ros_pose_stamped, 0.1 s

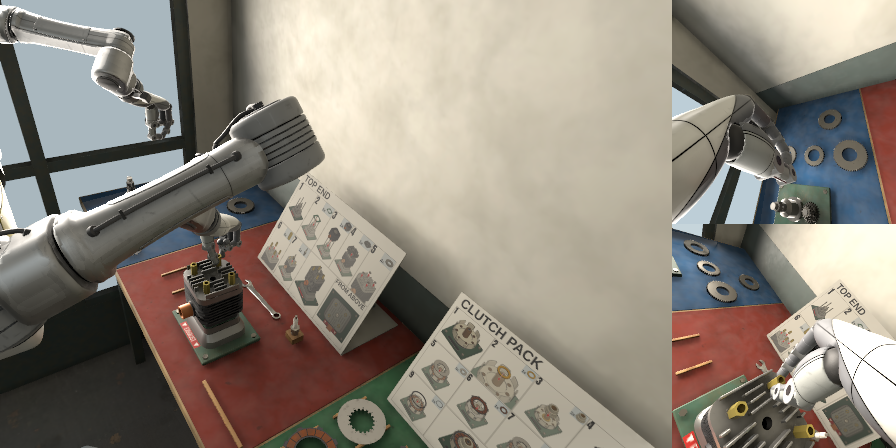R 490 44 1044, 0 0 -100, 86 52 0, 2, tips 16 37 135, 17 64 136, 7 47 80, -11 44 71. L 504 438 1170, 0 0 -100, -87 -50 0, 0, tips 19 -45 122, 20 -58 124, 7 -47 74, -11 -45 65. Base. Camera 155 -748 1757, 53 62 -58, 80 -59 11
right_pose: {position: {x: 0.4903, y: 0.0441, z: 1.0441}, orientation: {x: -0.492, y: -0.870, z: 0.000, w: 0.001}}
right_gripper: {position: 0.0018}
right_thumb: {thumb_x: 0.0163, thumb_y: 0.0373, thumb_z: 0.1347}
right_index: {index_x: 0.0173, index_y: 0.0639, index_z: 0.1359}
right_middle: {middle_x: 0.0072, middle_y: 0.0466, middle_z: 0.0804}
right_ring: {ring_x: -0.0108, ring_y: 0.0436, ring_z: 0.0709}
left_pose: {position: {x: 0.5039, y: 0.4381, z: 1.1695}, orientation: {x: -0.866, y: 0.499, z: -0.002, w: 0.000}}
left_gripper: {position: 0.0000}
left_thumb: {thumb_x: 0.0187, thumb_y: -0.0448, thumb_z: 0.1223}
left_index: {index_x: 0.0195, index_y: -0.0577, index_z: 0.1238}
left_middle: {middle_x: 0.0067, middle_y: -0.0472, middle_z: 0.0737}
left_ring: {ring_x: -0.0106, ring_y: -0.0445, ring_z: 0.0652}
base: {forward: 0.0000, left: 0.0000, turn_left: 0.000}

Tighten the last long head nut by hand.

right_pose: {position: {x: 0.4901, y: 0.0449, z: 1.0440}, orientation: {x: -0.611, y: -0.792, z: 0.000, w: 0.002}}
right_gripper: {position: 0.0000}
right_thumb: {thumb_x: 0.0168, thumb_y: 0.0463, thumb_z: 0.1316}
right_index: {index_x: 0.0182, index_y: 0.0552, index_z: 0.1329}
right_middle: {middle_x: 0.0072, middle_y: 0.0466, middle_z: 0.0784}
right_ring: {ring_x: -0.0113, ring_y: 0.0434, ring_z: 0.0703}
left_pose: {position: {x: 0.5039, y: 0.4387, z: 1.1692}, orientation: {x: -0.866, y: 0.499, z: -0.002, w: 0.000}}
left_thumb: {thumb_x: 0.0187, thumb_y: -0.0468, thumb_z: 0.1214}
left_index: {index_x: 0.0199, index_y: -0.0547, index_z: 0.1228}
left_middle: {middle_x: 0.0066, middle_y: -0.0473, middle_z: 0.0737}
left_ring: {ring_x: -0.0105, ring_y: -0.0447, ring_z: 0.0659}
base: {forward: 0.0000, left: 0.0001, turn_left: 0.000}
